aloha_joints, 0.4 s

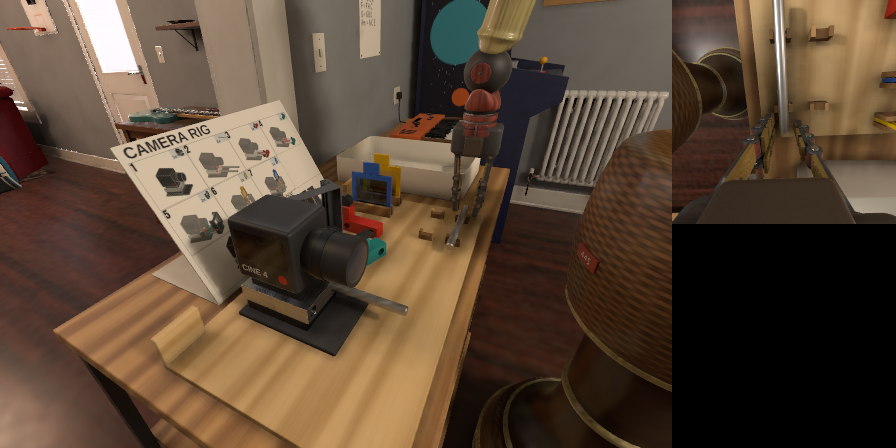R joints 27 14 41 113 1 12 -99, 378 -177 45, 0 0 -100, 94 -33 -1, 30. Torso joints 277. Camera 542 529 394, 17 -85 -50, -98 -17 -6
[0.474, 0.240, 0.717, 1.974, 0.011, 0.213, -1.723, 0.23, 0.277]

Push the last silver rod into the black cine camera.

[0.475, 0.248, 0.722, 1.970, 0.013, 0.202, -1.725, 0.05, 0.277]
